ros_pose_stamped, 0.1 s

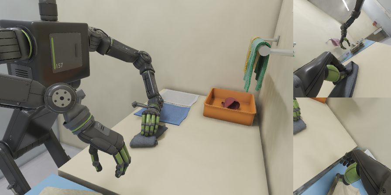R 456 -256 929, 1 0 -100, 89 45 1, 34, tips 15 22 124, 21 71 125, 4 71 126, -12 72 121, -27 73 109. L 413 76 851, 17 -72 -68, -15 66 -74, 2, tips 15 -36 126, 20 -51 126, 3 -53 126, -13 -47 122, -27 -49 110. Base. Camera 712 -644 1293, -36 87 -34, 92 40 5
right_pose: {position: {x: 0.4561, y: -0.2560, z: 0.9288}, orientation: {x: 0.525, y: 0.851, z: 0.002, w: 0.002}}
right_gripper: {position: 0.0344}
right_thumb: {thumb_x: 0.0151, thumb_y: 0.0219, thumb_z: 0.1243}
right_index: {index_x: 0.0209, index_y: 0.0712, index_z: 0.1252}
right_middle: {middle_x: 0.0039, middle_y: 0.0713, middle_z: 0.1256}
right_ring: {ring_x: -0.0124, ring_y: 0.0718, ring_z: 0.1214}
right_little: {little_x: -0.0272, little_y: 0.0733, little_z: 0.1087}
left_pose: {position: {x: 0.4125, y: 0.0764, z: 0.8510}, orientation: {x: -0.104, y: 0.910, z: -0.399, w: 0.049}}
left_gripper: {position: 0.0016}
left_thumb: {thumb_x: 0.0147, thumb_y: -0.0355, thumb_z: 0.1256}
left_index: {index_x: 0.0197, index_y: -0.0513, index_z: 0.1257}
left_middle: {middle_x: 0.0030, middle_y: -0.0530, middle_z: 0.1263}
left_ring: {ring_x: -0.0126, ring_y: -0.0473, ring_z: 0.1216}
left_little: {little_x: -0.0271, little_y: -0.0490, little_z: 0.1096}
base: {forward: 0.0000, left: 0.0000, turn_left: 0.000}

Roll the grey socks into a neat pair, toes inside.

right_pose: {position: {x: 0.4562, y: -0.2560, z: 0.9288}, orientation: {x: 0.525, y: 0.851, z: 0.003, w: 0.002}}
right_thumb: {thumb_x: 0.0149, thumb_y: 0.0220, thumb_z: 0.1243}
right_index: {index_x: 0.0209, index_y: 0.0708, index_z: 0.1256}
right_middle: {middle_x: 0.0039, middle_y: 0.0714, middle_z: 0.1257}
right_ring: {ring_x: -0.0124, ring_y: 0.0723, ring_z: 0.1214}
right_little: {little_x: -0.0271, little_y: 0.0735, little_z: 0.1087}
left_pose: {position: {x: 0.4122, y: 0.0753, z: 0.8505}, orientation: {x: -0.104, y: 0.910, z: -0.399, w: 0.049}}
left_gripper: {position: 0.0000}
left_thumb: {thumb_x: 0.0173, thumb_y: -0.0580, thumb_z: 0.1176}
left_index: {index_x: 0.0199, index_y: -0.0398, index_z: 0.1217}
left_middle: {middle_x: 0.0041, middle_y: -0.0468, middle_z: 0.1234}
left_ring: {ring_x: -0.0124, ring_y: -0.0467, ring_z: 0.1213}
left_little: {little_x: -0.0275, little_y: -0.0494, little_z: 0.1096}
base: {forward: 0.0000, left: 0.0001, turn_left: 0.000}
